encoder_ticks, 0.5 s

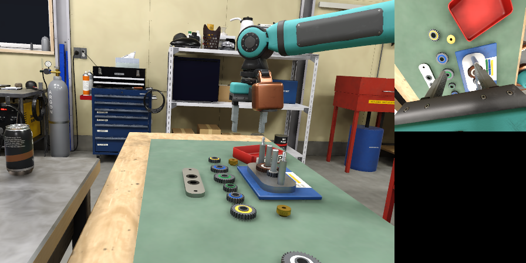R joints 57 13 86 0 81 -128, 455 -616 942, 1 0 -100, -94 33 -1, 66. Camera 951 54 1098, -44 -87 -21, -90 44 5
2702,2196,3024,2050,2966,591,66

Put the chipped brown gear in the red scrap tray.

2681,2120,3131,2050,2935,611,69
